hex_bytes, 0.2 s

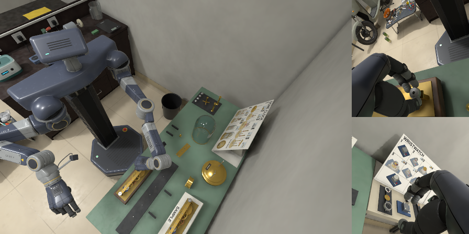R -369 850 71, 15 91 -37, 59 -39 -71, 34, tips 14 22 124, 24 71 125, 6 71 125, -10 40 66, -21 39 59. L -118 1016 301, -1 100 0, 96 1 -27, 14, tips 16 -31 124, 24 -61 125, 6 -60 124, -10 -43 56, -22 -42 51. Base. Camera 1108, 6 85 53, 100 -7 0

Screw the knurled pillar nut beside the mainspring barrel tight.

800800800800800800A548008008008008008008008008008008008008008008007FC7FC8097ED80970DCD18018388048007CF8028007D1802800800800800800800800800800
